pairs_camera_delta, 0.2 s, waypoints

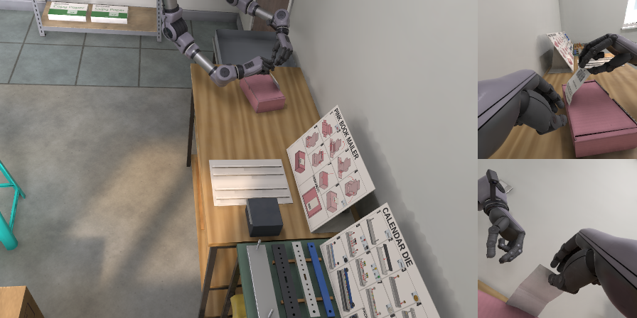R 139 -409 1851, 77 21 60, 57 -64 -51, 11, tips 14 34 124, 22 59 125, 5 60 125, -11 40 66, -27 38 60. L 177 -477 1968, -43 85 30, -56 -52 65, 11, tips 15 -34 124, 22 -60 125, 5 -60 125, -11 -40 66, -27 -38 60. Base. Camera 2039, 14 -66 -73

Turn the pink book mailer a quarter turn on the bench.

R: position x=-8 y=+3 z=+1 grip=+1 thumb thumb_x=+0 thumb_y=+0 thumb_z=+0 index index_x=+0 index_y=+0 index_z=+0 middle middle_x=+0 middle_y=+0 middle_z=+0 ring ring_x=+0 ring_y=+0 ring_z=-1 little little_x=+0 little_y=+0 little_z=+0 | L: position x=+0 y=+0 z=+0 rotation rx=+0.0 ry=+0.0 rz=+0.2 grip=+1 thumb thumb_x=+0 thumb_y=+1 thumb_z=+0 index index_x=+0 index_y=+0 index_z=+0 middle middle_x=+0 middle_y=-1 middle_z=+0 ring ring_x=+0 ring_y=+0 ring_z=+0 little little_x=+0 little_y=+0 little_z=+0 | base forward=+0 left=+0 turn_left=+0.0
